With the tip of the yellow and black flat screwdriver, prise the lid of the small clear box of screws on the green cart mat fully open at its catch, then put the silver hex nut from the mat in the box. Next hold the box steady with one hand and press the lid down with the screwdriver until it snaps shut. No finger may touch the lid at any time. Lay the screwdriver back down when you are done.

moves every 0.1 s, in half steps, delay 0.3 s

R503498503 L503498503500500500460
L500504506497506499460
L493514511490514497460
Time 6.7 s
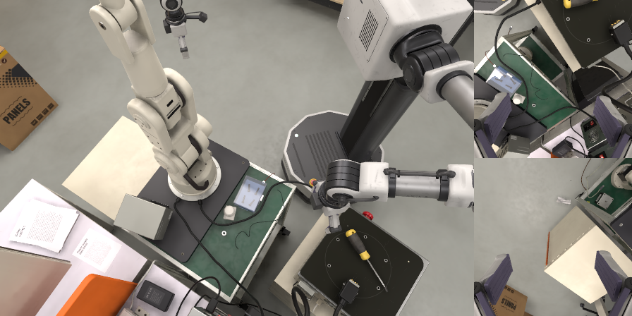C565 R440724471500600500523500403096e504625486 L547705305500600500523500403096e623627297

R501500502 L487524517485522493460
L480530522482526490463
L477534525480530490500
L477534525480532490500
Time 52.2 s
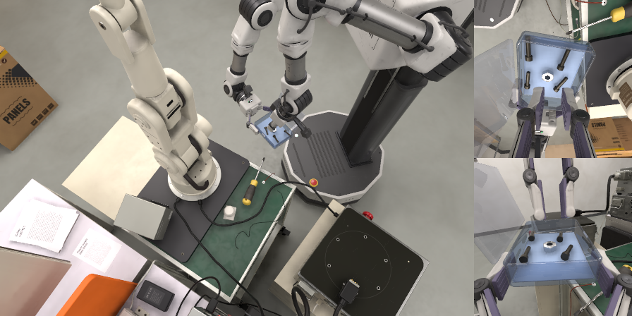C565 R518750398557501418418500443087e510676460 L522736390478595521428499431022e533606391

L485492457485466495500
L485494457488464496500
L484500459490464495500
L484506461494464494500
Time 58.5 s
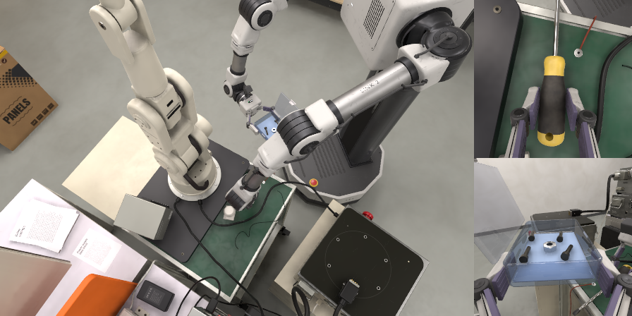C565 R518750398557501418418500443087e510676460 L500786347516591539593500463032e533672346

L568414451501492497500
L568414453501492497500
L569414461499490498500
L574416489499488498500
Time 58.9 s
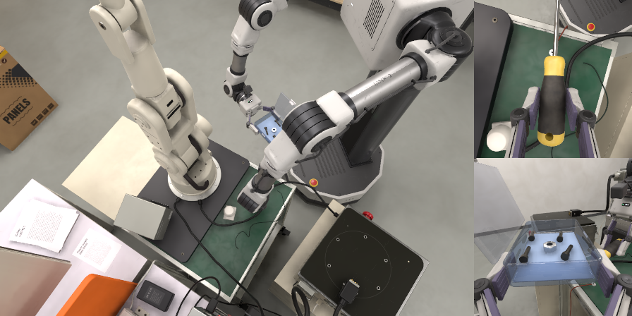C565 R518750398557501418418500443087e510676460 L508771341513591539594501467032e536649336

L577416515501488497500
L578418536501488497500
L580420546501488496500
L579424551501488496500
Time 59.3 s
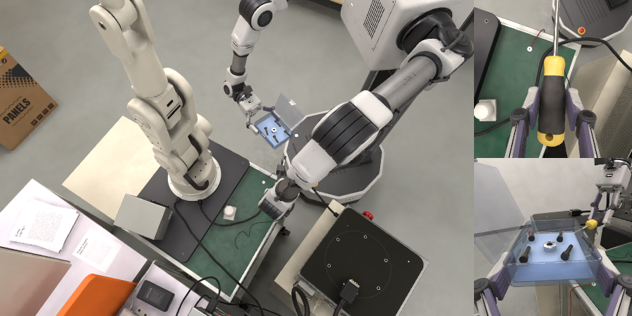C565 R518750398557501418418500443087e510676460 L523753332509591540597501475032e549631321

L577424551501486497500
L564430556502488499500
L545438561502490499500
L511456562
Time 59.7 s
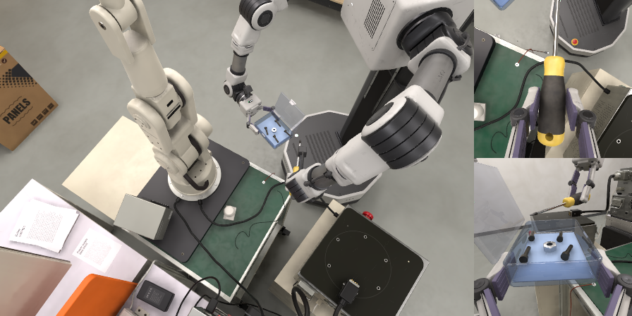C565 R518750398557501418418500443087e510676460 L537739339507591541598500483032e567615312

L482474557
L464484530499500498500
L457482498498500501500
L455472475492502503500
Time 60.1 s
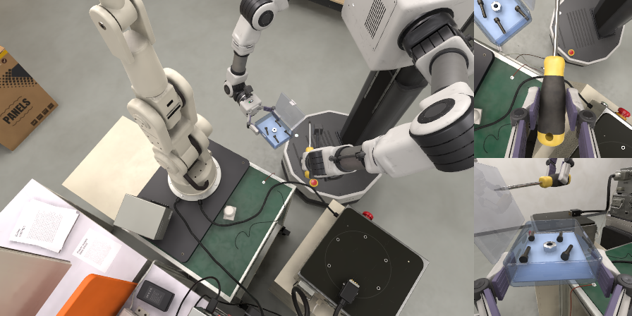C565 R518750398557501418418500443087e510676460 L547726351503591541600501491032e577607310

L453466470489502504500
L445466470484502503500
L438472473480504503500
L435484478477506502500
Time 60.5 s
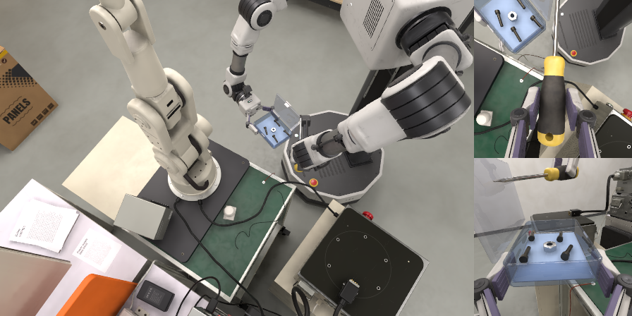C565 R517750398557501418418500443087e510676460 L538722353505592539599499490032e569601319

L435494483476506504500
L438504492479504505500
L443512501482504504500
L451518513486504503500
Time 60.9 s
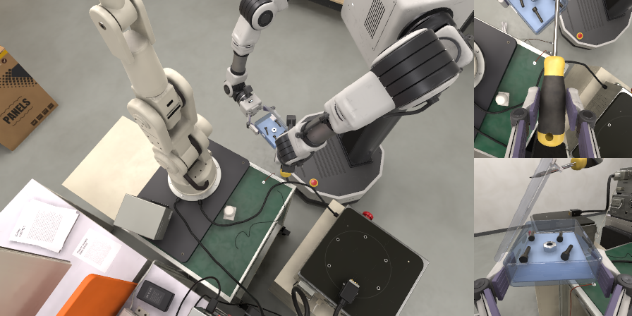C565 R518750398557501418418500443087e510676460 L526717347504596527599499487032e562595330

L460520518491502503500
L472522516
L482522510499500503500
L491518505
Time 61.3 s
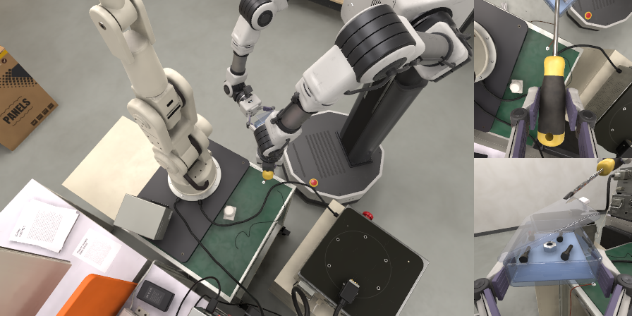C565 R518750398557501418418500443087e510676460 L514719346503599514599499483032e551596343

L497514503
L501512502
L503512501
hold
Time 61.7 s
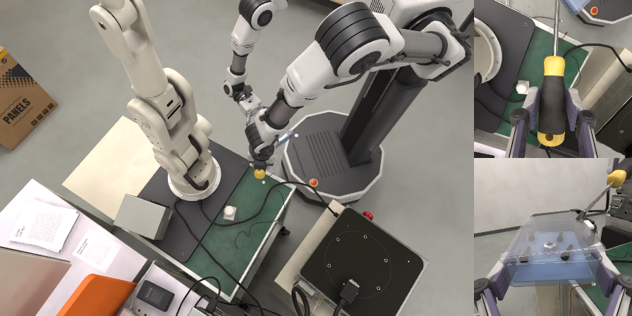C565 R518750398557501418418500443087e510676460 L509724348502599512599500483032e545600348

hold
hold
hold
L501480478500504500500
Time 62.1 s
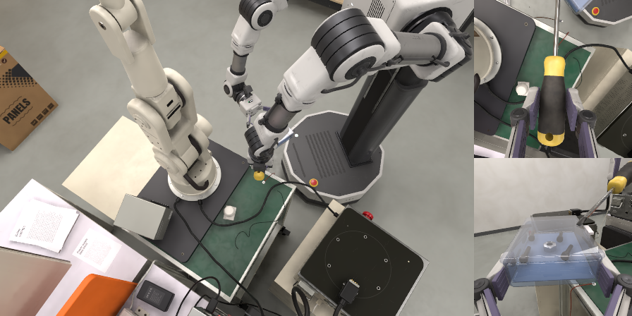C565 R518750398557501418418500443087e510676460 L509727348502599512599500483032e544602347

L503466454500508500500
L519472447502520499500
L537492455503532497500
L548506466503538497500
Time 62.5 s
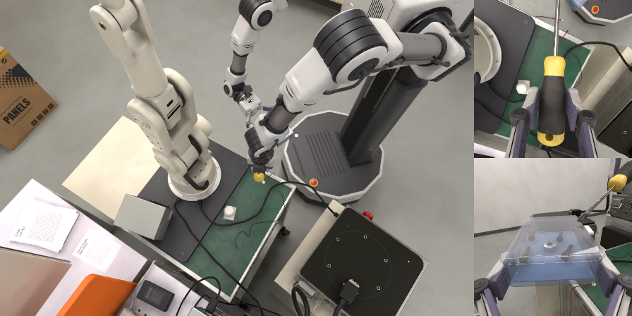C565 R517750398557501418418500443087e510676460 L509724345502599512598500482032e545602346

L549512470503540497500
R500498513500506500500 L550514474503540497500
R499498522500514500500 L550514474505540496500
R498500530500524500500 L552514473505540496500
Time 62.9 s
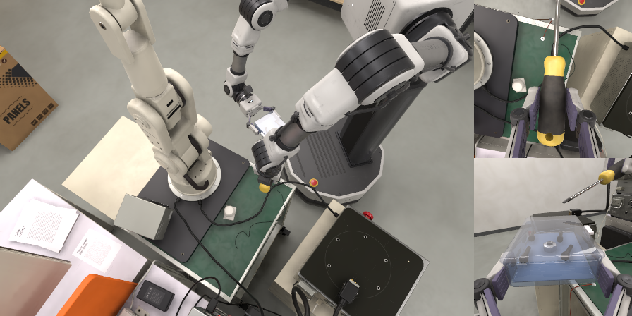C565 R518750398557501418418500443087e510676460 L516724336506599514592500461032e552601335

R498500537500528500500 L552516473502538495500
R499502540500528500500 L552518473502540495500
R497502539498528501500 L550520474502540495500
R496502537497528499500 L551520471502540493500
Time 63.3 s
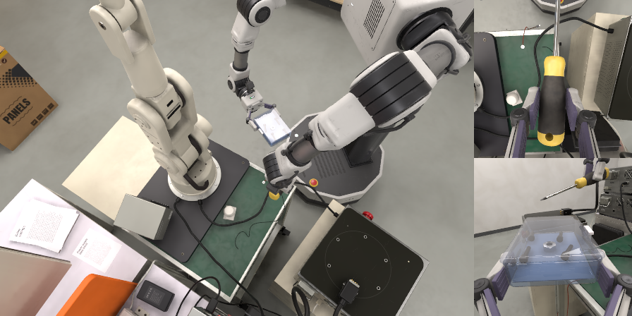C565 R517750402547501412412500453087e509674462 L525727330512598516578501437032e558604326

R497500539497530499500 L551522471502540493500
R497500539500530500500 L551522471502540493500
R497502539500530500500 L552522473502540495500
R499502539498528501500 L552522473501540496500
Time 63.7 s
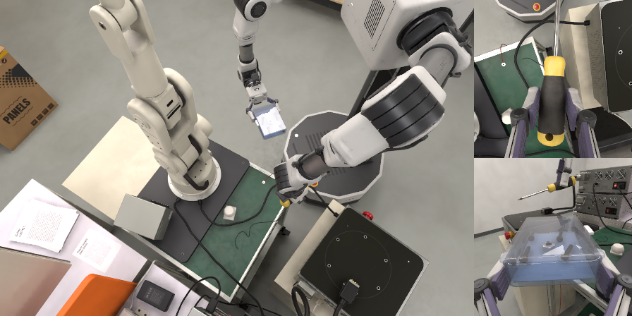C565 R516751409528501404404500472087e506672466 L535731324519597514558500419032e563609319

R497502541498530501500 L552524473500540494500
R497502541498530501500 L551526471499540492500
R497502539499528498500 L550530472499540492500
R497502533499524498500 L550530472500540494500
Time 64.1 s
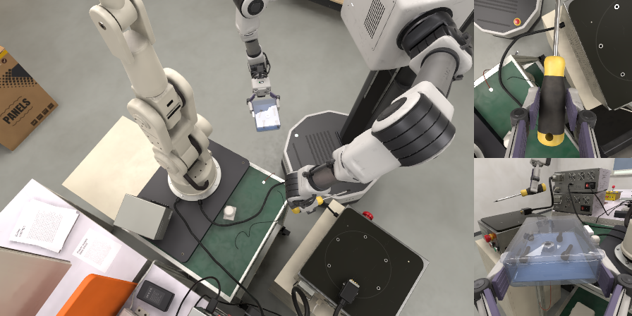C565 R515751417507501400400500493087e504673470 L545737318525596509533500406032e567613313

R498500526500520500500 L551530471498540494500
R502500516498512501500 L551530471498540494500
L551532471497540492500
L550532472499540492500
